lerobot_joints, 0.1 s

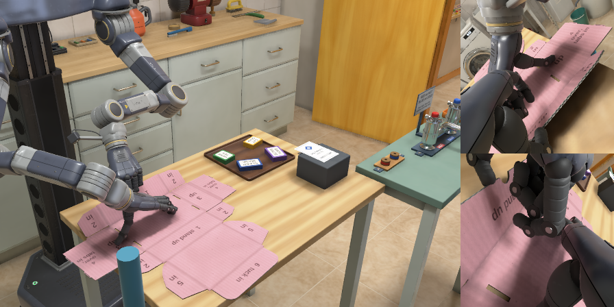R joints 34 56 -69 56 88 -74 -81, 554 -143 -4, 7 2 -100, 0 100 2, 96, tips 14 -37 105, 22 130 106, 1 131 108, -13 131 105, -30 124 84. L joints 2 46 -76 89 10 -73 56, 459 -125 38, 10 -6 -99, -91 40 -11, 24, tips 16 -20 105, 16 -75 107, 6 -44 75, -10 -40 66, -21 -39 59. Torso joints 559. Base. Camera 1304 -756 741, -53 70 -48, 79 61 1
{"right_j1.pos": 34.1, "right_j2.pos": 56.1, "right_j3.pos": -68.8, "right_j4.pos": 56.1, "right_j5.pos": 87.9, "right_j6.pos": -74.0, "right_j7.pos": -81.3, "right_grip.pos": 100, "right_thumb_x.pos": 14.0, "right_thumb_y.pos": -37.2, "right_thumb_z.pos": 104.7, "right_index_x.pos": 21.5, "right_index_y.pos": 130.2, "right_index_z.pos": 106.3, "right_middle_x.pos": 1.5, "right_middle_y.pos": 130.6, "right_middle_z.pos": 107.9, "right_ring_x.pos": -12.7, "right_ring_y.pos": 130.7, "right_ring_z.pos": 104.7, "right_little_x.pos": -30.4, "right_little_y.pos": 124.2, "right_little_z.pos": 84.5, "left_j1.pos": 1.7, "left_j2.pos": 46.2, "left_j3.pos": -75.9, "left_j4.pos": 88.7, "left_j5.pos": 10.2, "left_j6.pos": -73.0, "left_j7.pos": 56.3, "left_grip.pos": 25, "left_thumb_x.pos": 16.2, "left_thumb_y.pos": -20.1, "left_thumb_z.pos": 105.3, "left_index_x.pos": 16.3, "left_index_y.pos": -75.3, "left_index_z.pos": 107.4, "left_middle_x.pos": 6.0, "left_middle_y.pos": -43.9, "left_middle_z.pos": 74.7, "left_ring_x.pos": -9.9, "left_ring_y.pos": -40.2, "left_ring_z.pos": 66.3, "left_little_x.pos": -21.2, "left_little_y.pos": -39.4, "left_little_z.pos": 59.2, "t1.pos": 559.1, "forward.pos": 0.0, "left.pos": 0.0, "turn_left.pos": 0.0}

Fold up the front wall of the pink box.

{"right_j1.pos": 33.7, "right_j2.pos": 55.7, "right_j3.pos": -69.6, "right_j4.pos": 55.6, "right_j5.pos": 87.0, "right_j6.pos": -73.8, "right_j7.pos": -80.8, "right_grip.pos": 100, "right_thumb_x.pos": 21.9, "right_thumb_y.pos": -35.2, "right_thumb_z.pos": 105.7, "right_index_x.pos": 21.5, "right_index_y.pos": 130.2, "right_index_z.pos": 106.4, "right_middle_x.pos": 8.3, "right_middle_y.pos": 122.6, "right_middle_z.pos": 112.9, "right_ring_x.pos": -12.6, "right_ring_y.pos": 130.6, "right_ring_z.pos": 104.7, "right_little_x.pos": -30.8, "right_little_y.pos": 124.8, "right_little_z.pos": 83.1, "left_j1.pos": 3.0, "left_j2.pos": 44.7, "left_j3.pos": -77.3, "left_j4.pos": 90.4, "left_j5.pos": 6.7, "left_j6.pos": -72.4, "left_j7.pos": 57.2, "left_grip.pos": 21, "left_thumb_x.pos": 13.2, "left_thumb_y.pos": -24.1, "left_thumb_z.pos": 104.2, "left_index_x.pos": 16.1, "left_index_y.pos": -74.9, "left_index_z.pos": 107.7, "left_middle_x.pos": 6.0, "left_middle_y.pos": -43.9, "left_middle_z.pos": 74.7, "left_ring_x.pos": -10.2, "left_ring_y.pos": -40.3, "left_ring_z.pos": 66.7, "left_little_x.pos": -21.0, "left_little_y.pos": -39.5, "left_little_z.pos": 59.1, "t1.pos": 558.1, "forward.pos": -0.1, "left.pos": 0.0, "turn_left.pos": 0.0}
